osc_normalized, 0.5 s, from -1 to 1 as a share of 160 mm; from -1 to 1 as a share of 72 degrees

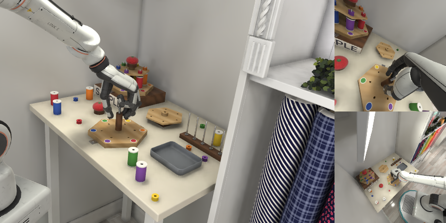R 531 -113 85, -1 0 -100, 73 -69 -1, 33, tips 21 39 176, 34 93 178, 9 94 178, -14 57 94, -30 55 85. Camera -412 -619 587, 86 30 -41, 37 -92 12

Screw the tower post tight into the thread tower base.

[-0.005, -0.004, -0.003, -0.006, -0.003, 0.292, 0.51, 0.000, 0.000, 0.000, 0.000, 0.000, 0.000, 0.000, 0.000, 0.000, 0.000, 0.000, 0.000, 0.000, 0.000, 0.000]
